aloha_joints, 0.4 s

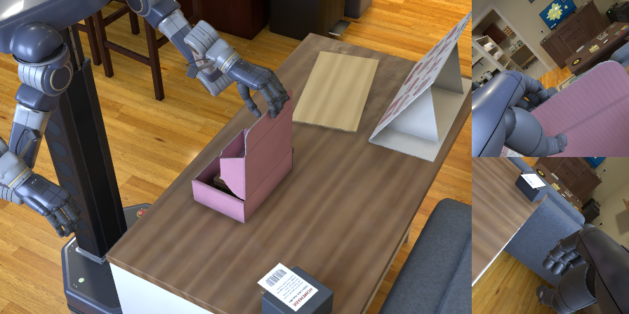R joints 94 40 -28 112 68 -106 -27, 327 -467 194, 17 2 -98, 98 9 17, 24, tips 15 28 124, 21 66 126, 4 66 125, -13 67 122, -27 69 109. L joints -8 53 -30 98 -8 -93 32, 579 -1 275, 42 -2 -91, -90 5 -42, 36, tips 15 -20 124, 21 -72 125, 4 -70 126, -13 -72 122, -28 -89 109. Torso joints 605. Base. Camera 1216 -1128 1320, -40 62 -68, 86 51 -4
[-0.146, 0.933, -0.527, 1.717, -0.147, -1.628, 0.563, 0.38, 0.015, -0.020, 0.124, 0.021, -0.072, 0.125, 0.004, -0.070, 0.126, -0.013, -0.072, 0.122, -0.028, -0.089, 0.109, 1.641, 0.702, -0.494, 1.959, 1.181, -1.856, -0.480, 0.25, 0.015, 0.028, 0.124, 0.021, 0.066, 0.126, 0.004, 0.066, 0.125, -0.013, 0.067, 0.122, -0.027, 0.069, 0.109, 0.605, 0.000, 0.000, 0.000]

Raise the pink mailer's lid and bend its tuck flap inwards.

[-0.148, 0.950, -0.519, 1.698, -0.139, -1.623, 0.559, 0.29, 0.015, -0.026, 0.125, 0.022, -0.063, 0.125, 0.004, -0.072, 0.125, -0.013, -0.068, 0.121, -0.028, -0.090, 0.109, 1.641, 0.702, -0.494, 1.959, 1.181, -1.857, -0.480, 0.25, 0.015, 0.027, 0.124, 0.021, 0.067, 0.126, 0.004, 0.067, 0.125, -0.013, 0.067, 0.122, -0.027, 0.069, 0.109, 0.605, 0.000, 0.000, 0.000]
